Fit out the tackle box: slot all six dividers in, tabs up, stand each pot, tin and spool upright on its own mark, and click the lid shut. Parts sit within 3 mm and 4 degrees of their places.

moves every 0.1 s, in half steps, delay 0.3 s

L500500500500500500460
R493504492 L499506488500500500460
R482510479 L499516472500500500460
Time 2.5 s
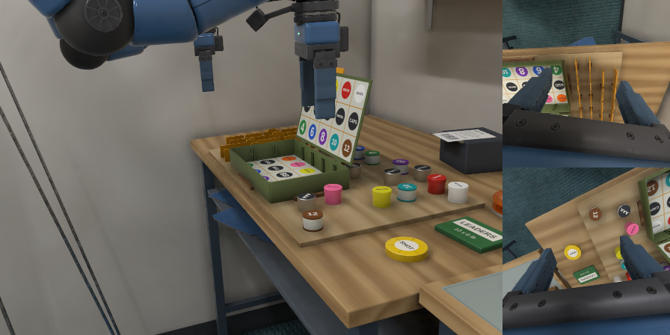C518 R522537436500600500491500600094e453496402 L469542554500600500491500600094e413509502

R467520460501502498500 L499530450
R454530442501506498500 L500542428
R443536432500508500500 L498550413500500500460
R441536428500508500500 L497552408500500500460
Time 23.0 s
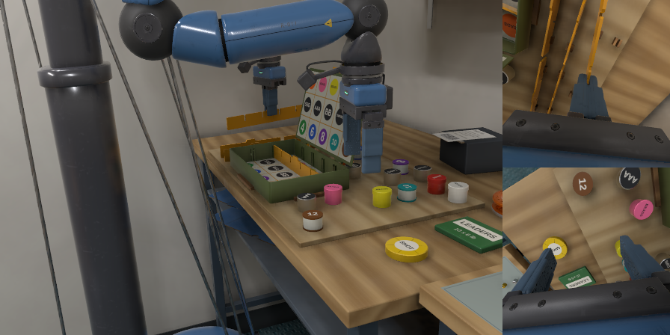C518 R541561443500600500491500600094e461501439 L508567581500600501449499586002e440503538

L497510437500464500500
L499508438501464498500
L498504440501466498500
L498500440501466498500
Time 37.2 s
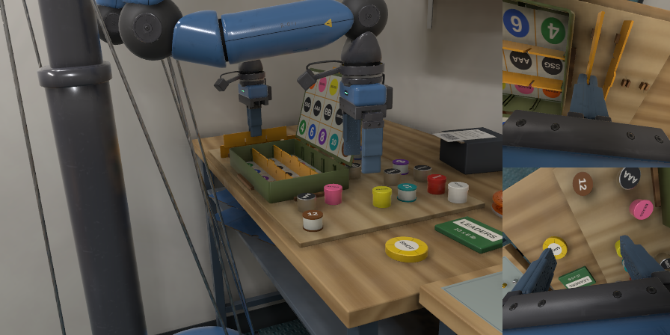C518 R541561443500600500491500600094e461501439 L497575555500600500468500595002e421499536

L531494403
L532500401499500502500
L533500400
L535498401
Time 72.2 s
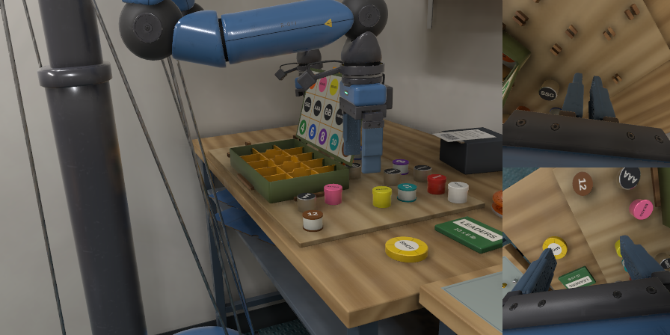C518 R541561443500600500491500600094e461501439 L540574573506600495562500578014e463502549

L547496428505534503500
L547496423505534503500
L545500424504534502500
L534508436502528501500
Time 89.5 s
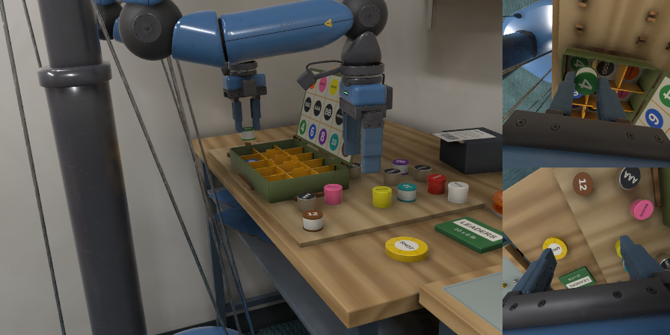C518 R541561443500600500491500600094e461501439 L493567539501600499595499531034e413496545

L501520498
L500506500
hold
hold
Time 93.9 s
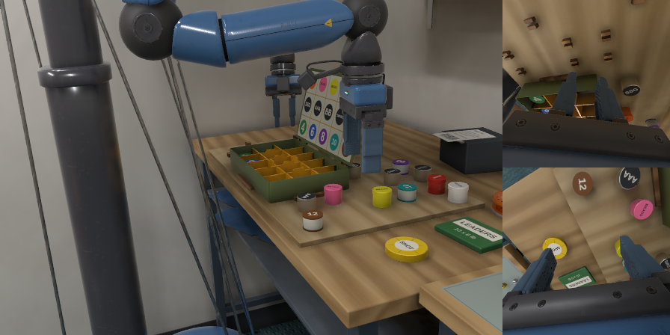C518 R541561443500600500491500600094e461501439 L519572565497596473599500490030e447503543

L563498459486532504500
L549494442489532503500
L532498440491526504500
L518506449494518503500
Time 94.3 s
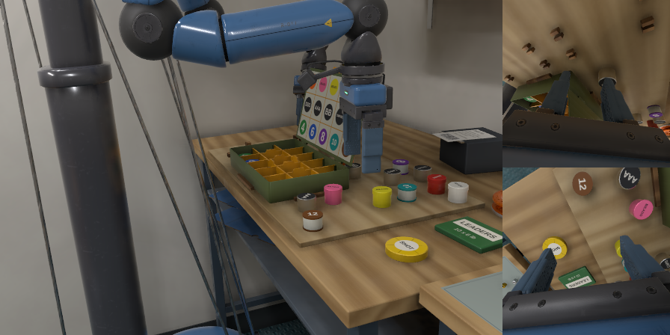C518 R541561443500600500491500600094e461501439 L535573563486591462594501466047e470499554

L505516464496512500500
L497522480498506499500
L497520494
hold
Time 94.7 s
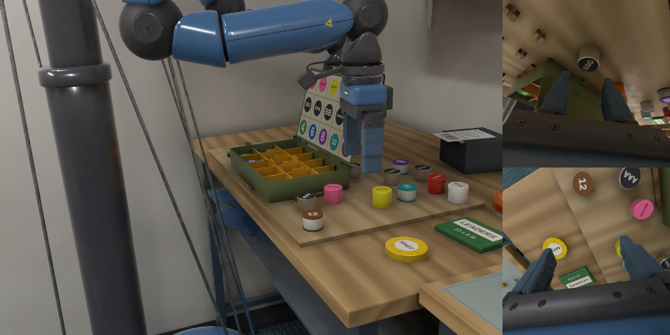C518 R541561443500600500491500600094e461501439 L542573552476589460587501450047e483495554

hold
L500500500500500500500
hold
hold
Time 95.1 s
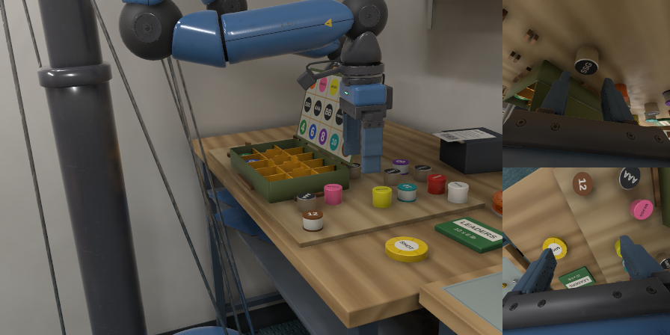C518 R541561443500600500491500600094e461501439 L541577550476588460585500448047e484494553

L496508498
L495520497
L495522497
L496518500
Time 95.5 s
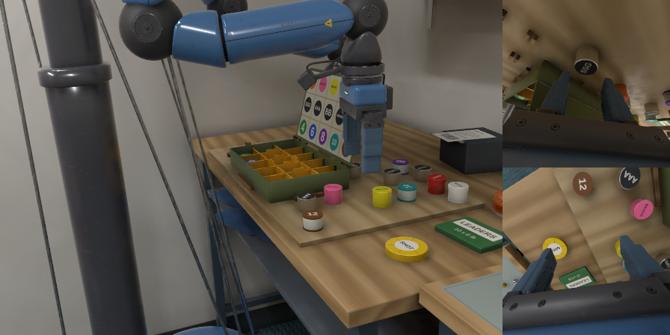C518 R541561443500600500491500600094e461501439 L541577549476588460585500448047e485494553

L496512500
L498504499
hold
L500498500500500500460
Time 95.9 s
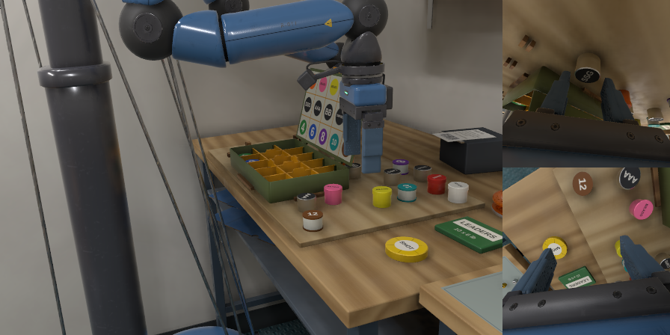C518 R541561443500600500491500600094e461501439 L540582549475588460585500448047e486494553

L500500500500500500460
L500500500500500500460
L500500500500500500460
hold
hold
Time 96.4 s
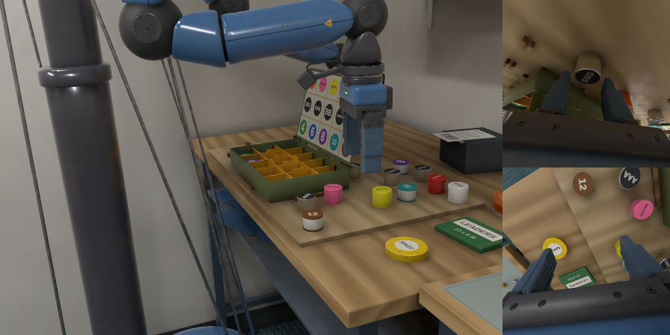C518 R541561443500600500491500600094e461501439 L540582549476588460585500448047e486494553

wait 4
L504482502
L508462506
L506448519499494502500
L500442534498488504500
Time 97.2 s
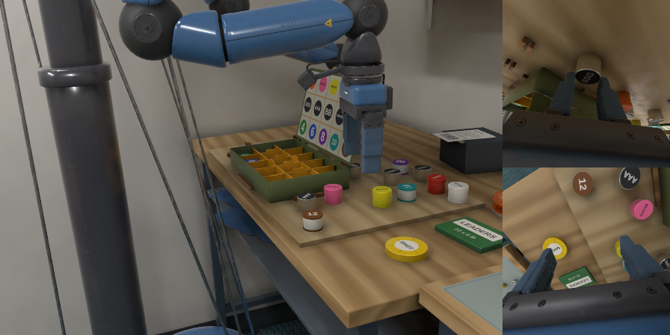C518 R541561443500600500491500600094e461501439 L540582549475588460585500448034e486494553

L491444547496484503500
L479452552498478504500
L464466547500476504500
L452482536501476503500
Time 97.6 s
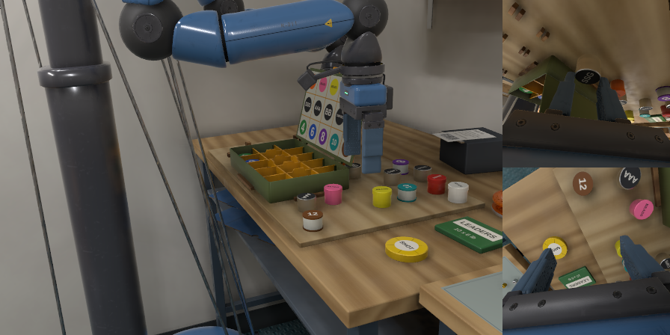C518 R541561443500600500491500600094e461501439 L541572553477588459588501452034e482495554

L440492520502472501500
L431496506504468502500
L431498489503468504500
L437498469503466504500
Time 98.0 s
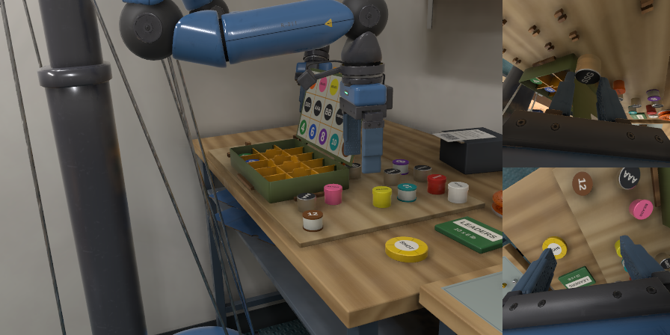C518 R541561443500600500491500600094e461501439 L532564564484587454596502471034e473498555

L445500450501466503500
L451502435500466504500
L453502426500466504500
L456500425499466502500
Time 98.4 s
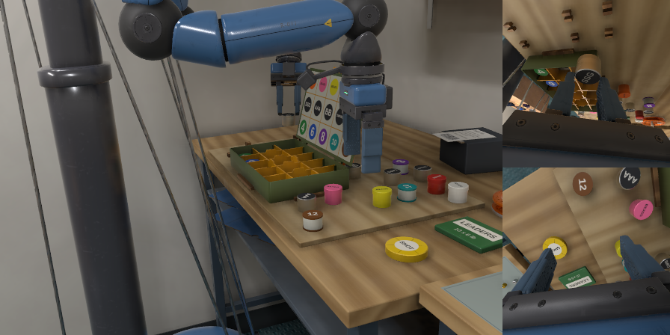C518 R541561443500600500491500600094e461501439 L518563560495588453600504497034e455503548

L462504435499472502500
L470510450499478502500
L482524470497486501500
L491534486497492501500
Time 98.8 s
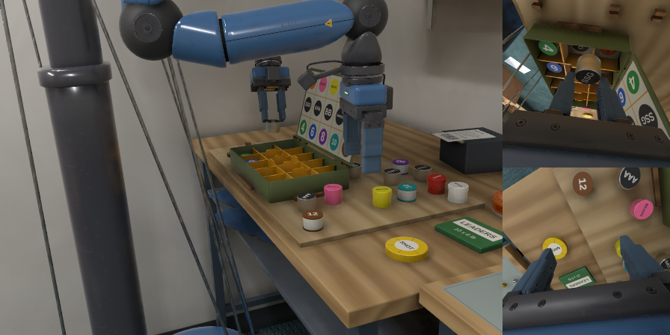C518 R541561443500600500491500600094e461501439 L508564544505588453597507522034e436502537

L498536495
L500530500
L500518500
hold
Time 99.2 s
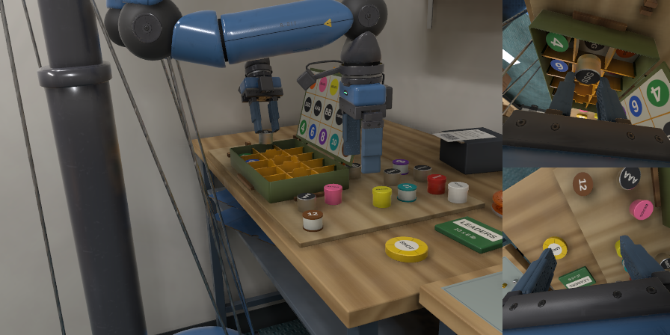C518 R541561443500600500491500600094e461501439 L504569538508588453595508531034e428501534

hold
hold
hold
hold
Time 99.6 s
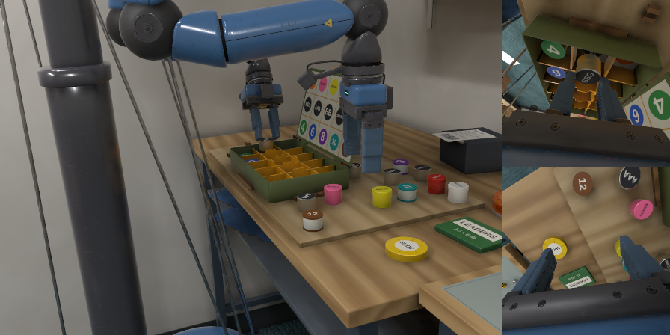C518 R541561443500600500491500600094e461501439 L504573538508588453595508531034e429501535

L499514502
L499528502
L500526500
L500516500
L502508501
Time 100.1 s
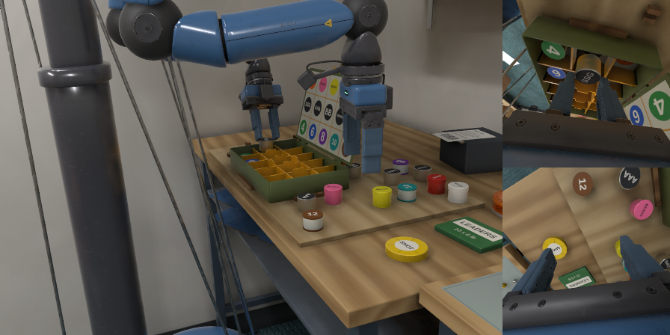C518 R541561443500600500491500600094e461501439 L504574538508588453595508531034e429501535

L505502503
L504502502502500496500
L500506500504500493508
L500504500503500490500
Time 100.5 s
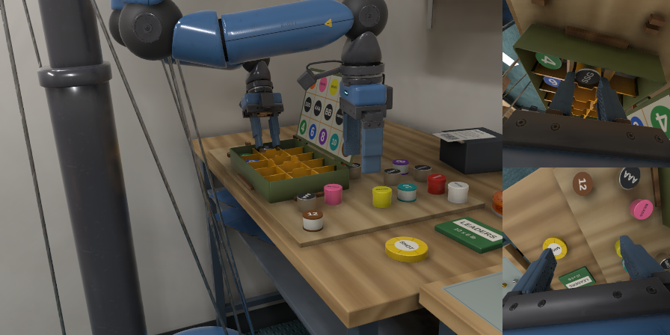C518 R541561443500600500491500600094e461501439 L505578538508588453595508531034e430501535

L498502499503500490500
hold
L498500499501500498500
hold
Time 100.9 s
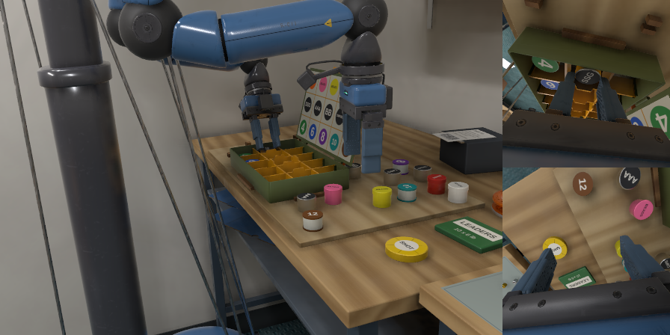C518 R541561443500600500491500600094e461501439 L505579538512588455595503531034e429501535

hold
hold
hold
hold
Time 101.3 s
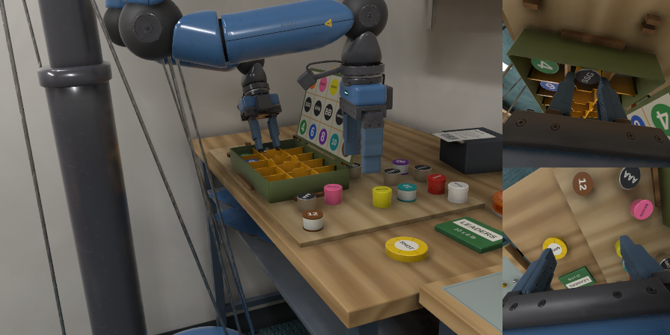C518 R541561443500600500491500600094e461501439 L505580538515588456595500531035e427500534

hold
hold
L498500499
hold
hold
L498500499500500500510
L498500499500500500506
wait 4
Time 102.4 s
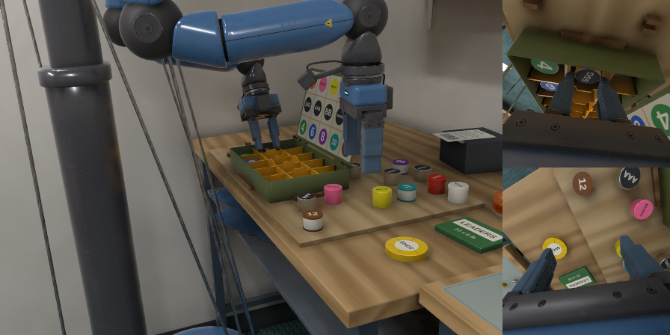C518 R541561443500600500491500600094e461501439 L505580538515588456595500531037e427500534

hold
hold
L498500499500500500492
hold
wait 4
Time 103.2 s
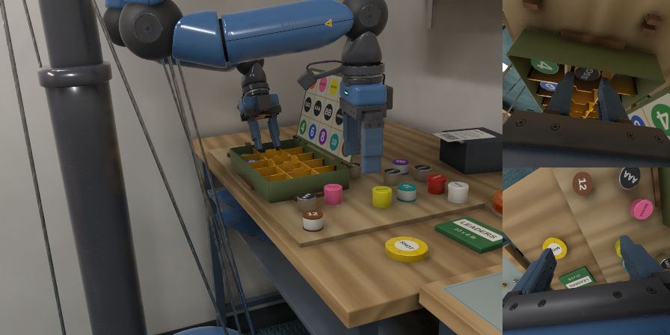C518 R541561443500600500491500600094e461501439 L505580538515588456595500531037e427500534

L502490501
L502472501
L502464505500502500500
L502464513500506500500
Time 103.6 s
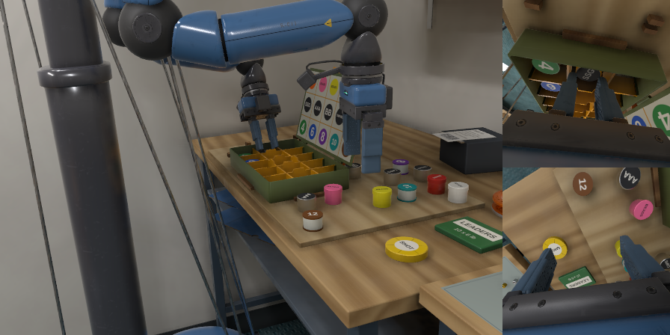C518 R541561443500600500491500600094e461501439 L504580538515588456595500531029e427500534

L506470528500512500500
L511480547500522500500
L517492561499530502500
L522500570499534502500
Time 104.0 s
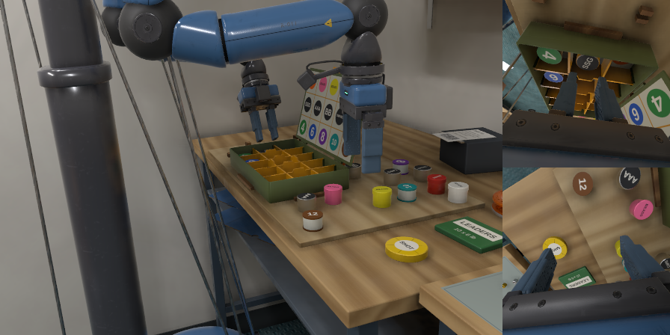C518 R541561443500600500491500600094e461501439 L505573539514588456596500529029e426500533

L526502570500536500500
L529502565500536500500
L533502554500534500500
L540500539500534500500
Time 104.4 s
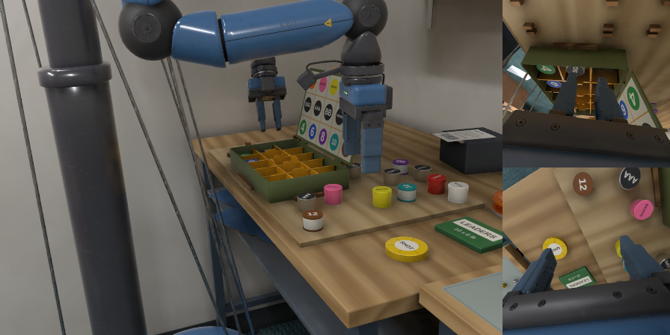C518 R541561443500600500491500600094e461501439 L507570550506588453599500513029e439503538

L549502523499536502500
L555504511497536501500
L561504496497534501500
L563506484497534501500
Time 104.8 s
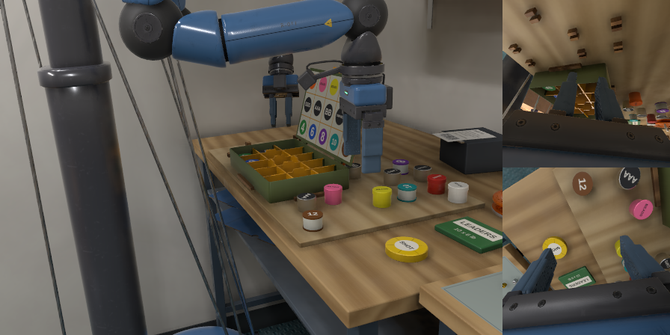C518 R541561443500600500491500600094e461501439 L515571564492588453598500482029e455503548

L562506472498534499500
L559504457500534500500
L555500443503534499517
L550498431504534497500
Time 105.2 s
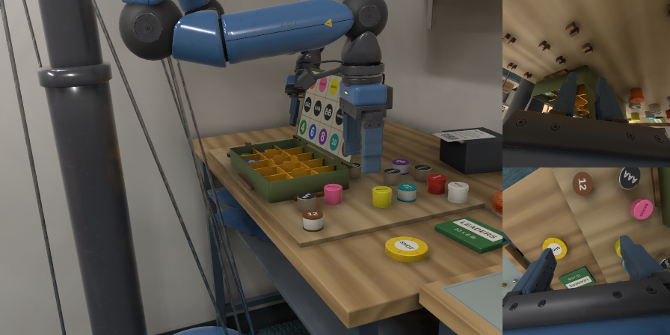C518 R541561443500600500491500600094e461501439 L528572564478587455590500456029e473498556

L542496420503534495500
L538494411504534493500
L532494410506530494500
L525496409506528494500
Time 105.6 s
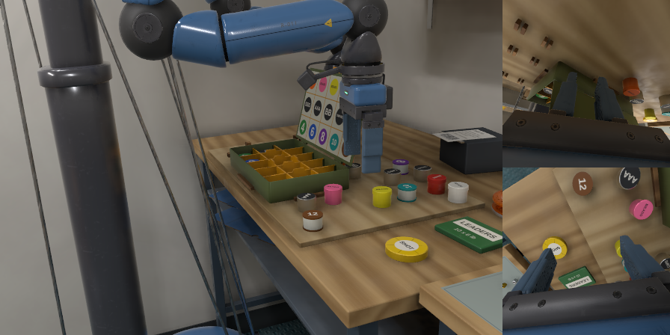C518 R541561443500600500491500600094e461501439 L541573552467587464575501434035e488493554

L517500421504526493500
L509508439501520494500
L501516460500510496500
L498522478501504498500
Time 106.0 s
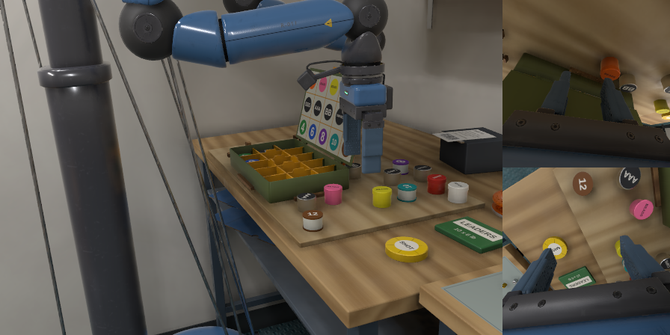C518 R541561443500600500491500600094e461501439 L548572532463590476557501418046e495489544

L498518492
L498508499
hold
hold
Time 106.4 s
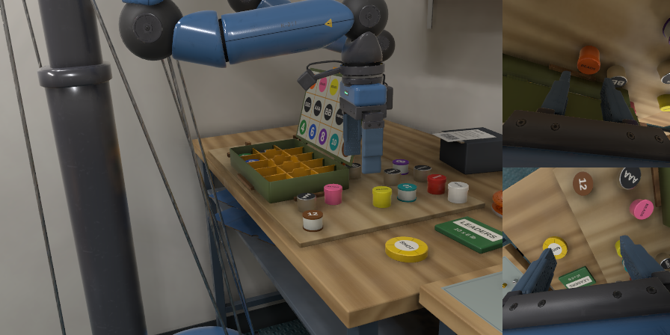C518 R541561443500600500491500600094e461501439 L549575522464591481548500412046e498487539

hold
L496510498
L495520497
L494522499
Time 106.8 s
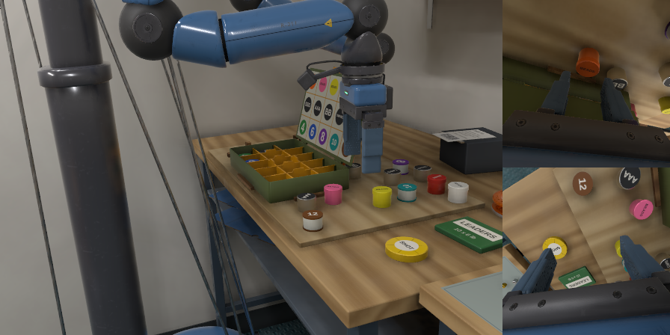C518 R541561443500600500491500600094e461501439 L549576522464591481548500412046e498487539

L494518499
L496510498
hold
hold
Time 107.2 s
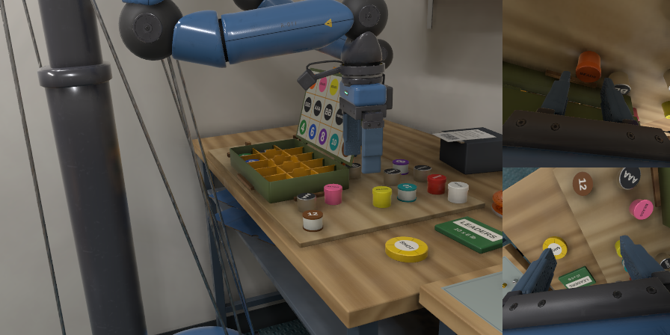C518 R541561443500600500491500600094e461501439 L547580522464591481548500412046e500486539

L500498500500500500460
L500500500500500500460
L500500500500500500460
hold
L500500500500500500465
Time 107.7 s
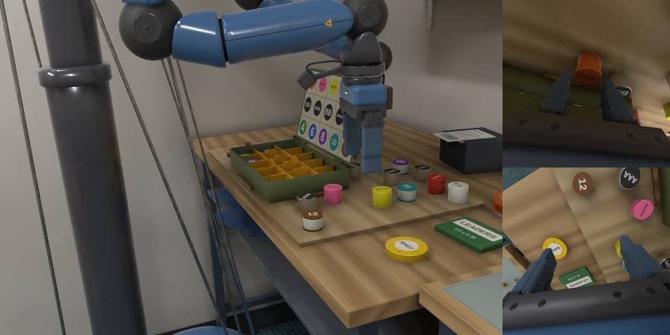C518 R541561443500600500491500600094e461501439 L547581521464591481548500412046e501486538

hold
hold
hold
hold
hold
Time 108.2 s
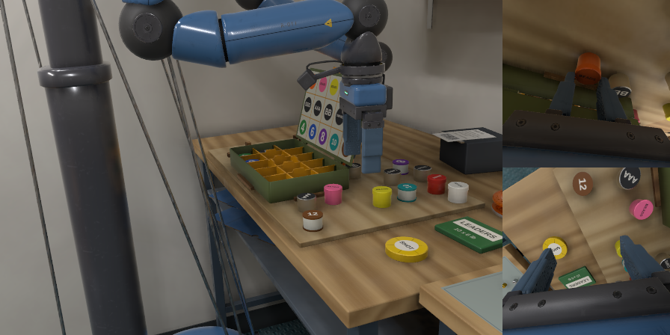C518 R541561443500600500491500600094e461501439 L547581521464591481548500412034e501485538

L504482502
L507462508
L512446524500494500500
L512434542499488502500
L508428561499484502500
L505432573499480502500
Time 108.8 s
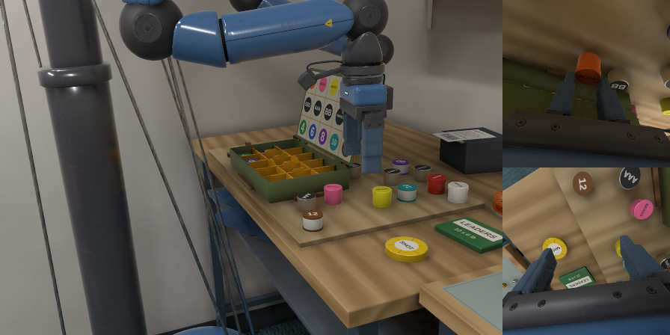C518 R541561443500600500491500600094e461501439 L549576523464591480549500413034e498487539

L499444579498476504500
L492458579498474504500
L481480578498474504500
L474500575498472504500
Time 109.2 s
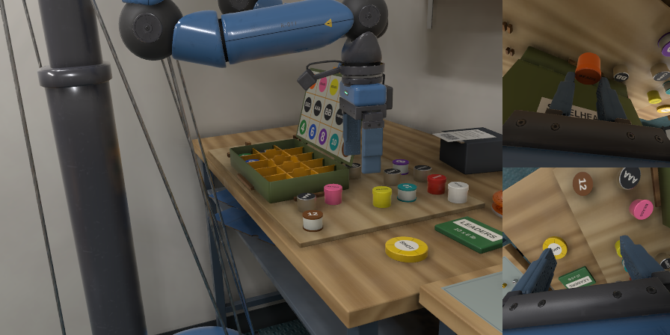C518 R541561443500600500491500600094e461501439 L550561536467591475560500420034e492491545

L464518569496468503500
L453528563497466501500
L445528552499464502500
L443522540500464500500
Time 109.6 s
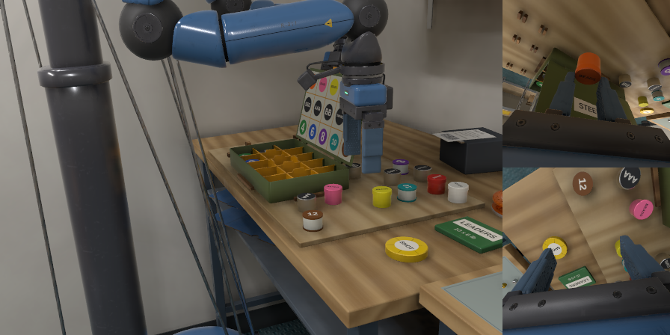C518 R541561443500600500491500600094e461501439 L546558553471590466576500435034e487493552

L442510524502466501500
L443500510502466501500
L445496501503464499500
L447496490503464499500
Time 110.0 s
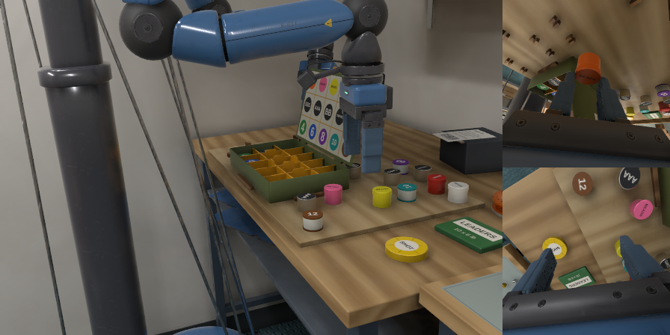C518 R541561443500600500491500600094e461501439 L535563563480589459589499455034e475498555

L453496477502466501500
L459498467502466501500
L467502460502464501500
L478504452502464501500
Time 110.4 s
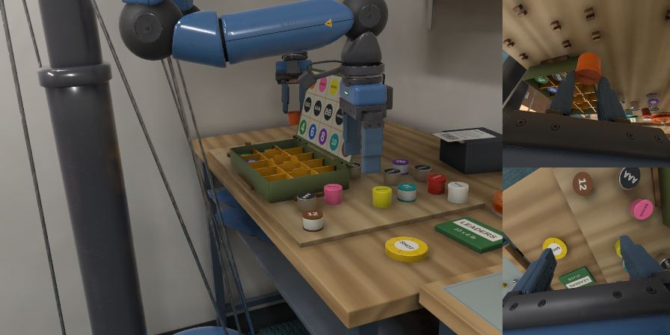C518 R541561443500600500491500600094e461501439 L523563564492590457598499481034e459502549

L491502448503464499500
L503502447503466499500
L510506451500468500500
L514514457500472500500
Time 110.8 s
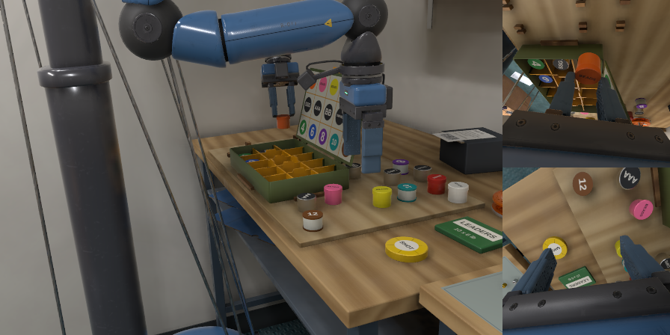C518 R541561443500600500491500600094e461501439 L516563554505591458599500512034e444503541

L511528472500482500500
L507538486500490500500
L505538496
L500532500
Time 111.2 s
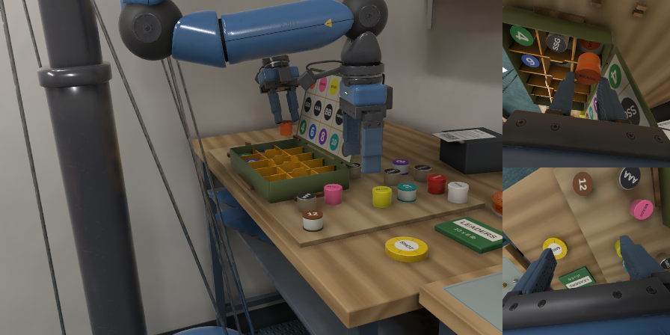C518 R541561443500600500491500600094e461501439 L518565543514591461594500534034e436502538

L499518502
hold
hold
hold
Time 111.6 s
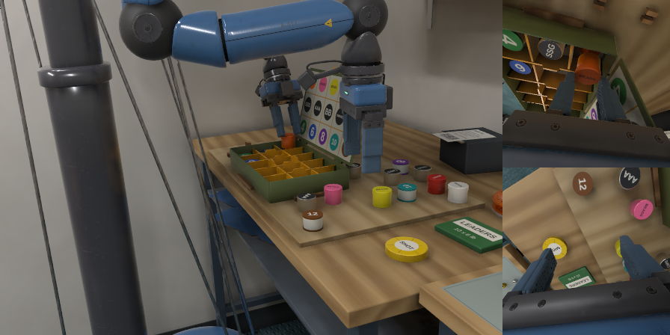C518 R541561443500600500491500600094e461501439 L518573542515591462593500536034e436502539

hold
L501506498
L501512498
L500514500
L500514500
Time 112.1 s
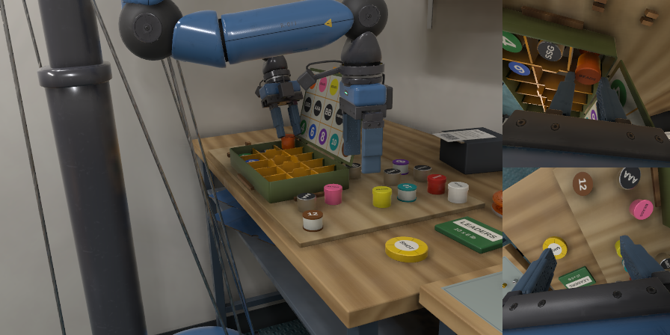C518 R541561443500600500491500600094e461501439 L518573542515591462593500536034e436502539

L500514500
L500512500500500500509
L500510500
L500508500
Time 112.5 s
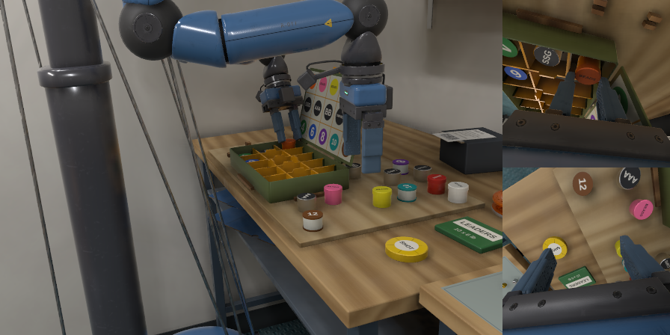C518 R541561443500600500491500600094e461501439 L519577542515591462593500536034e437502539

L500504500
hold
hold
hold
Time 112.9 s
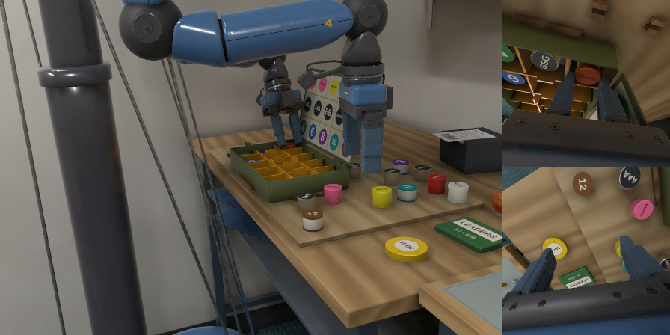C518 R541561443500600500491500600094e461501439 L519579542515591462593500536035e438503539

hold
L499500502500500500510
L499500502500500500503
L500500500
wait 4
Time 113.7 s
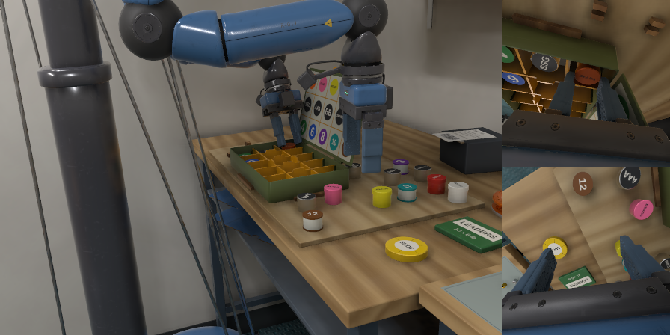C518 R541561443500600500491500600094e461501439 L519579543515591462593500536035e438503539

hold
L500500500500500500493
hold
hold
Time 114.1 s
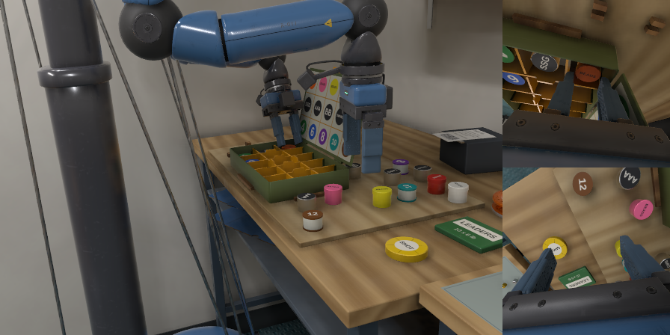C518 R541561443500600500491500600094e461501439 L519579542515591462593500536037e438503539

hold
R493504501500498500460 L500488500
R479510500500492500460 L500470500
R470514500500484500460 L495460504503500499500
R472512501500474500460 L490462515506500501500
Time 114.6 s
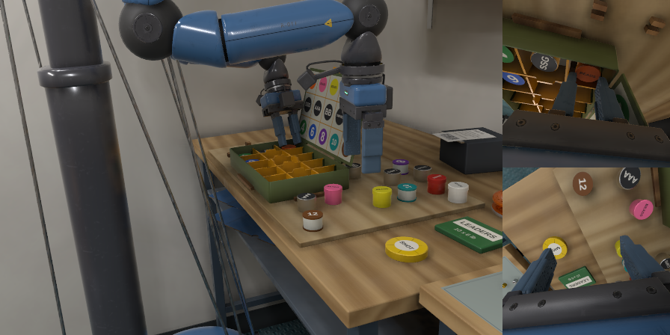C518 R541561443500600500491500600094e461501439 L519579542515591462593500536030e438503539

R479510500500466500470 L480468533509500505500
R488506501500464500500 L468476556514500507500
R490506502500464500500 L458480575520500509500
R490506502500464500500 L451478589527500510500
